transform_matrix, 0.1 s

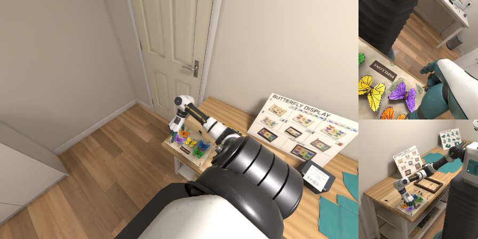R 361 -373 80, 0 0 -100, -13 99 0, 72, tips 15 -12 123, 15 106 123, 7 43 74, -10 40 66, -22 39 59. Base. Head -46 49. Camera 46 -62 739, 46 -47 -75, -72 -70 0
matrix: -0.992 -0.127 0.002 0.361 -0.127 0.992 0.000 -0.373 -0.002 0.000 -1.000 0.080; gripper: 0.072; thumb: 0.015 -0.012 0.123; index: 0.015 0.106 0.123; middle: 0.007 0.043 0.074; ring: -0.010 0.040 0.066; little: -0.022 0.039 0.059
base: 0.000 0.000 0.000
head: -0.800 0.849

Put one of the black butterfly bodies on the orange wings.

matrix: -0.992 -0.127 0.002 0.362 -0.127 0.992 0.000 -0.373 -0.002 0.000 -1.000 0.081; gripper: 0.068; thumb: 0.015 -0.005 0.123; index: 0.015 0.098 0.124; middle: 0.007 0.044 0.073; little: -0.021 0.039 0.059
